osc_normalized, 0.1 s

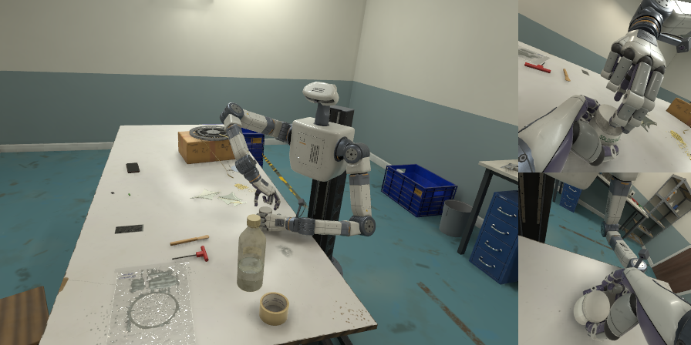R 447 10 93, 0 -1 -100, -55 84 -1, 75, tips 15 2 124, 24 92 125, 6 91 126, -10 41 66, -21 39 59. L 445 10 33, -34 -86 -38, -88 43 -19, 56, tips 15 -13 124, 21 -83 125, 3 -84 125, -12 -81 121, -27 -80 110. Base. Camera 1490 887 822, -69 -62 -38, -68 73 6

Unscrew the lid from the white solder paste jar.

[0.001, 0.001, -0.005, 0.001, 0.002, -0.306, -0.56, 0.000, 0.000, 0.000, 0.000, 0.000, 0.000, 0.000, 0.000, 0.000, 0.000, 0.000, 0.000, 0.000, 0.000, 0.000, 0.000, 0.000, 0.000, 0.000, 0.000, 0.000, 0.15, 0.000, 0.000, 0.000, 0.000, 0.000, 0.000, 0.000, 0.000, 0.000, 0.000, 0.000, 0.000, 0.000, 0.000, 0.000, 0.000, 0.000, 0.000]
